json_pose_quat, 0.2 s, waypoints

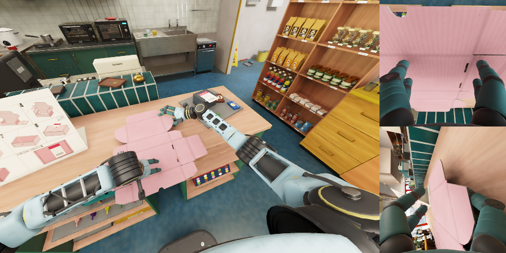R 690 -77 915, 50 80 -34, -7 -35 -93, 58, tips 19 -37 131, 19 37 131, -19 37 131, -19 -37 131. L 419 76 888, 42 2 -90, -5 100 0, 112, tips 19 65 132, 19 -66 131, -19 -66 131, -19 66 131. Base. Head -20 45. Camera 131 -28 1387, 66 -24 -71, -34 -94 0
{"right": {"position": [0.690, -0.077, 0.915], "rotation": [0.543, -0.799, 0.176, -0.191], "gripper": 0.058, "thumb": [0.019, -0.037, 0.131], "index": [0.019, 0.037, 0.131], "middle": [-0.019, 0.037, 0.131], "ring": [-0.019, -0.037, 0.131]}, "left": {"position": [0.419, 0.076, 0.888], "rotation": [0.218, -0.024, 0.976, 0.005], "gripper": 0.112, "thumb": [0.019, 0.065, 0.132], "index": [0.019, -0.066, 0.131], "middle": [-0.019, -0.066, 0.131], "ring": [-0.019, 0.066, 0.131]}, "base": [0.000, 0.000, 0.000], "head": [-0.343, 0.786]}

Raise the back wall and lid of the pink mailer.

{"left": {"position": [0.434, 0.078, 0.899], "rotation": [0.282, -0.023, 0.959, 0.008], "thumb": [0.018, 0.066, 0.131], "index": [0.019, -0.067, 0.131]}}
